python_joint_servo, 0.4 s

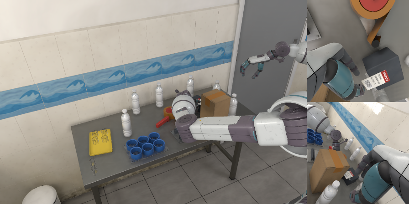R joints 82 75 -68 116 92 -43 -6, 642 -275 1166, 18 18 -97, 69 68 26, 48, tips 21 24 153, 29 92 154, 6 92 155. L joints 74 27 -77 65 98 -52 127, 845 -20 903, 22 -95 -24, 5 -24 97, 14, tips 21 -34 153, 23 -83 155, 9 -54 93. Torso joints 546. Base. Camera -314 980 1942, 74 -39 -55, -50 -86 -5
right.servo_j([1.429, 1.303, -1.186, 2.022, 1.600, -0.749, -0.111])
right.gripper.move(0.048)
right.move_thumb(0.021, 0.024, 0.153)
right.move_index(0.029, 0.092, 0.154)
right.move_middle(0.006, 0.092, 0.155)
left.servo_j([1.299, 0.464, -1.342, 1.135, 1.712, -0.910, 2.225])
left.gripper.move(0.014)
left.move_thumb(0.021, -0.034, 0.153)
left.move_index(0.023, -0.083, 0.155)
left.move_middle(0.009, -0.054, 0.093)
torso.move(0.546)
base.move(0.000, 0.000, 0.000)

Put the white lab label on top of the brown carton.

right.servo_j([1.430, 1.303, -1.186, 2.025, 1.598, -0.750, -0.108])
right.gripper.move(0.047)
right.move_thumb(0.021, 0.023, 0.153)
right.move_middle(0.006, 0.091, 0.155)
left.servo_j([1.279, 0.402, -1.343, 1.071, 1.690, -0.880, 2.216])
left.move_index(0.023, -0.084, 0.155)
left.move_middle(0.009, -0.054, 0.092)
